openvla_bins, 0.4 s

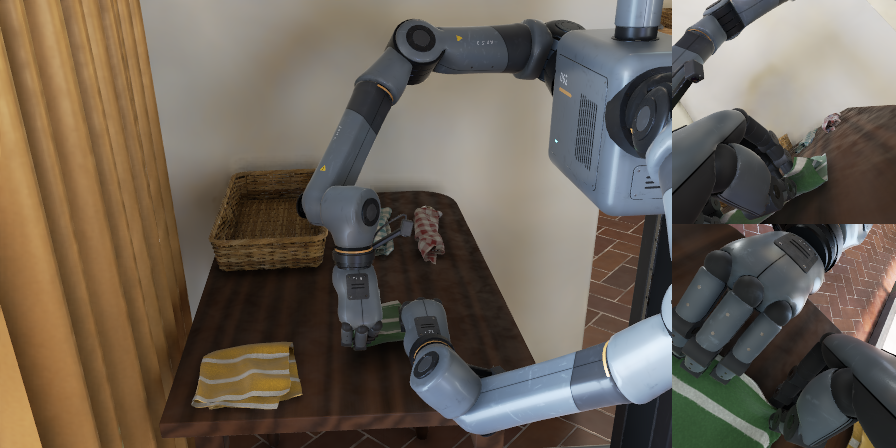R 46 185 1116, -3 67 74, 9 74 -66, 0, tips 15 34 123, 24 49 124, 6 50 126, -13 48 121. L 146 181 1122, -2 36 93, 9 93 -36, 0, tips 16 -43 122, 25 -60 124, 6 -59 126, -13 -56 122. Base. Camera 648, -4 -92 -40

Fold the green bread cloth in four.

128 128 128 128 128 128 43 125 96 139 131 159 136 128 152 132 126 148 129 128 128 128 128 128 128 0 128 128 128 128 128 128 128 128 128 128 128 128 128 128 128
